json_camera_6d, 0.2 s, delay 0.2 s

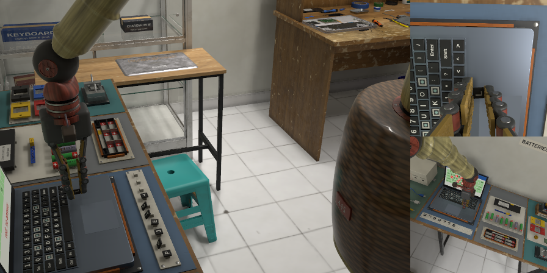R -276 104 1011, 0 88 48, 92 -18 34, 15. Base. Camera 628, 1 -88 -47
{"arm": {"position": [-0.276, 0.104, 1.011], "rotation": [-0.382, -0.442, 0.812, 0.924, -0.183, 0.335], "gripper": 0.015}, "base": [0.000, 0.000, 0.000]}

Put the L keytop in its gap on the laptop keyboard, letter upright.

{"arm": {"position": [-0.336, 0.127, 0.989], "rotation": [-0.329, -0.456, 0.827, 0.944, -0.147, 0.294], "gripper": 0.009}, "base": [0.000, 0.000, 0.000]}
